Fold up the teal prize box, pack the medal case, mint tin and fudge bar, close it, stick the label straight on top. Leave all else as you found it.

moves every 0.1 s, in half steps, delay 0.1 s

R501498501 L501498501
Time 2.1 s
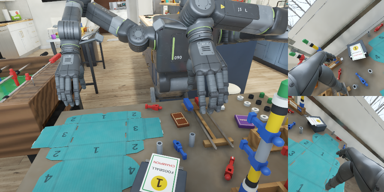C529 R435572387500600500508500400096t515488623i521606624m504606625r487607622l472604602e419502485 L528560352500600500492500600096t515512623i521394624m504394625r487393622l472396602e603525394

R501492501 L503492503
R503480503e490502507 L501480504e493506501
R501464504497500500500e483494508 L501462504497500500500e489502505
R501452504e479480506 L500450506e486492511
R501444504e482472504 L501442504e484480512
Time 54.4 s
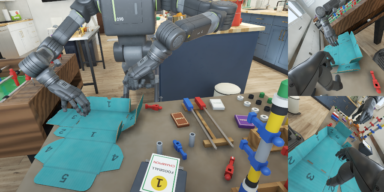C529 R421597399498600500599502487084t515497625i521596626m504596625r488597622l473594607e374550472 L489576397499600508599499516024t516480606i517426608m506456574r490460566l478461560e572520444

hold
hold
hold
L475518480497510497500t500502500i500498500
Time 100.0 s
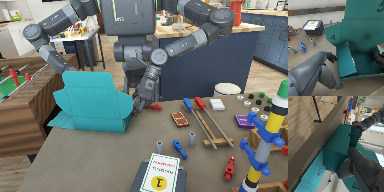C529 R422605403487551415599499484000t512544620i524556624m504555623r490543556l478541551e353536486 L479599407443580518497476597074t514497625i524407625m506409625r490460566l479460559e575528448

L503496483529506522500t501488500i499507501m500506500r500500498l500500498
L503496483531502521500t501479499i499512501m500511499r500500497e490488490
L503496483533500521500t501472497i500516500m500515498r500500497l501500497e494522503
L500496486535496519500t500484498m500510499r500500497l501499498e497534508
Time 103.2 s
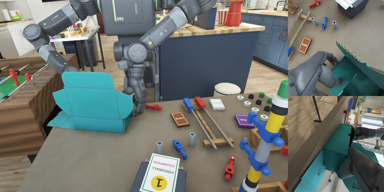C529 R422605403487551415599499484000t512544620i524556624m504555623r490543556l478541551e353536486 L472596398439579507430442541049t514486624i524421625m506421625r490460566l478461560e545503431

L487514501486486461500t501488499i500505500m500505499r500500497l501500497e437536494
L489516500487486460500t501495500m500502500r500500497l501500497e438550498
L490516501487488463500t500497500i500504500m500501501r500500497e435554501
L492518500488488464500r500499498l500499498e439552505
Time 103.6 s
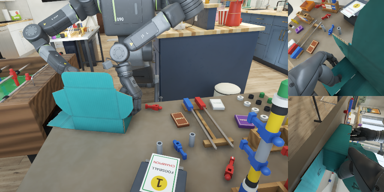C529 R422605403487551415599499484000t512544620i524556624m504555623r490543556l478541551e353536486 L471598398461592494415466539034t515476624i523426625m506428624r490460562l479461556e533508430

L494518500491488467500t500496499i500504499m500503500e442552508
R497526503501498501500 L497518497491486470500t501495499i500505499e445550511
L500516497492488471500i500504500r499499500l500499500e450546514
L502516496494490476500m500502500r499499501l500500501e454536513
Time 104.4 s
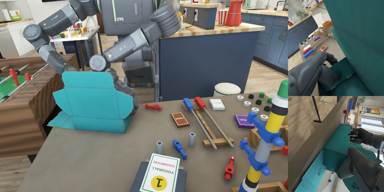C529 R422605403488551415599499485000t512544620i524556624m504555623r490543556l478541551e353537486 L471602397496598479404502528026t515473623i523431625m506432625r490459561l479460556e515522433

L507508496499494493500t501495499e494524508
L508504500501492501500t501494499i500502499m500502499l500500501
L507500502501492510500i500502499m500502499
L507500502501494510500m500502500
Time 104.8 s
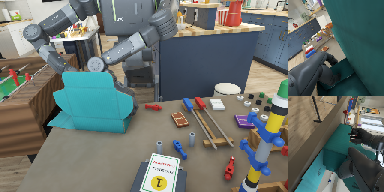C529 R422605403488551415599499485000t512544620i524556624m504555623r490543556l478541551e353537486 L472603396500597477403506525022t514472624i523434625m506434624r490459562l478460556e514525434

L506502500i500501500
hold
Lt501494499i500502500
Lm500501500
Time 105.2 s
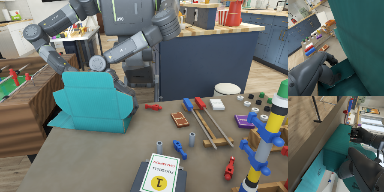C529 R422605403488551415599499485000t512544620i524556624m504555623r490543556l478541551e353537486 L472602397496597477403501522021t515471624i524435625m506436624r490459562l478460557e516525434

Lt500494499
hold
Lt500494499i500502500m500501500
hold
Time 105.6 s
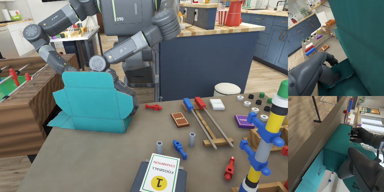C529 R422605403488551415599499485000t512544620i524556624m504555623r490543556l478541551e353537486 L472602397496597477403501522020t515471624i524436625m506436624r490459562l478460557e516525434

Lt500493499m500502500
Li499502500
Lt500493498i499503499
Lt500491498i499504499m500502499
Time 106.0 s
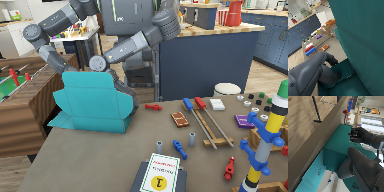C529 R422605403488551415599499485000t512544620i524556624m504555623r490543556l478541551e353537486 L472602397496597477403501522018t515470624i524436625m506437625r490459562l478460557e516525434

Lt500490497m500503499
Lt500489497i500504499m500503499l501500499
Li500504499m500504499r500500499
Lt500489497i499505499
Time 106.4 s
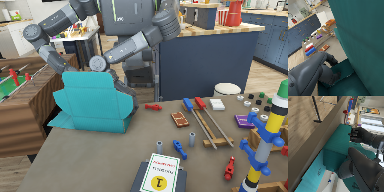C529 R422605403488551415599499485000t512544620i524556624m504555623r490543556l478541551e353537486 L472603397496597478402502522016t515469624i523438625m506438624r490459562l478460557e516525434

L503502497501500504500t500487497i499506499m500504499r500500499l500500499
L506502497505504514500t500486496m499505498r500500499
L509502497508506526500t500485495i499507498m499506498
L511504497508508531500t501483495i499508498m499507498r500500499l500500499
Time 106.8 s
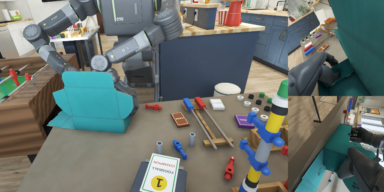C529 R422605403488551415599498485000t512544620i524556624m504555623r490543556l478541551e353537486 L472602397491597479403496523014t515468624i523439625m506439624r490459561l478460555e519525433

L510506496508506531500t501482494
L506514497505506523500t501480494i499508498m500506498r500499499e549520506
L500520500t501477492i499508497m500506498r500499499e522528509
L497520500500500494500
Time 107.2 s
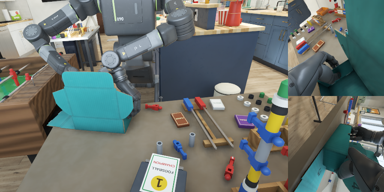C529 R422605403487551415599499485000t512544620i524556624m504555623r490543556l478541551e353537486 L473603397473595483406478527012t515469625i523441625m506442624r490459560l478460554e530526433

L493520501499496482500t501475490i499508497m500506498r500500499l501499499
L493518501496494476500
L493520501495494474500t502475490i498510497m500508497r500500499
L493520501497494473500t502475490m499510496l500500499
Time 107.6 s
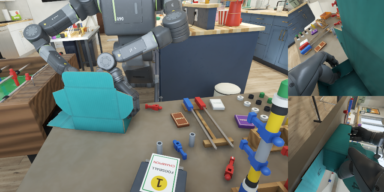C529 R422605403488551415599499485000t512544620i524556624m504555623r490543556l478541551e353537486 L473603397484597480404489524011t516467624i524440624m506441624r490458559l479459554e526528434

L494522500497494473500t502474490i498512496r500499499
L494522500497494473500
L494524500495494474500t503473489i498513495m500512495r500499499e446536524
L496528501496496479500e453542526
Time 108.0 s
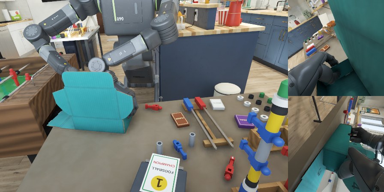C529 R422605403487551415599499485000t512544620i524556624m504555623r490543556l478541551e353537486 L472603397502597476402507520009t515464623i524440625m506441624r490457558l479459553e515529435

L497530500499496484500t504473488i497514495m500512494r500501499l500499499e463538524
L497530500t504472487m499512494r500501499
hold
Lt504471486i498514494m498512494r500501499l500500499
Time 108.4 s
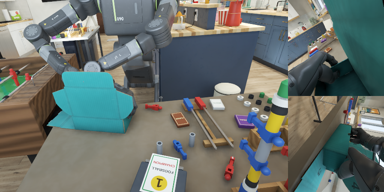C529 R422605403487551415599499485000t512544620i524556624m504555623r490543556l478541551e353537486 L473604397512596475403516519006t515463623i522442624m507442623r490456557l478458552e509534438

hold
hold
hold
L496528501
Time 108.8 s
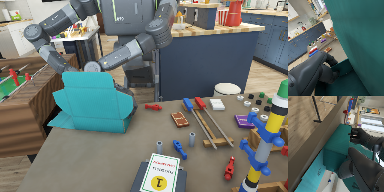C529 R422605403488551415599499485000t512544620i524556624m504555623r490543556l478541551e353537486 L473604397511596475403516519005t515462623i522442624m505443623r490456557l478458551e509534438

Lt503475489i499512496m501510496r500501499e491522511
L493528501t503480492i499509497m501508497
Lt502487495i499506498m500505498e490528515
L490530501t500495498i499502499m499502499r500501500
